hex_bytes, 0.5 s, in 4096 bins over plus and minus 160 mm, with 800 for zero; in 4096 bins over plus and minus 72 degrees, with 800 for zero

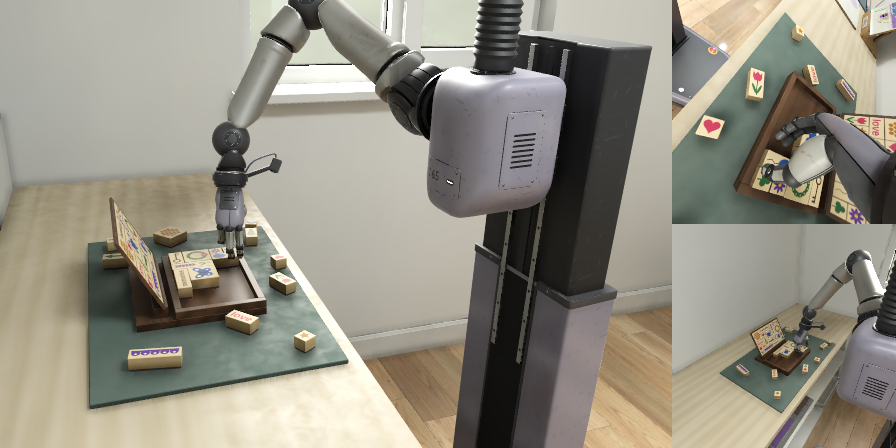R -175 509 1156, -2 94 34, 2 34 -94, 36, tips 12 15 104, 20 63 105, 5 64 105, -8 33 55. Base. Camera 580, 1 37 93, 100 -3 0

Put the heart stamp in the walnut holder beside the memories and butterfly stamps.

9927548517248ADAC38CB800800800800800800800800800800800800800800800
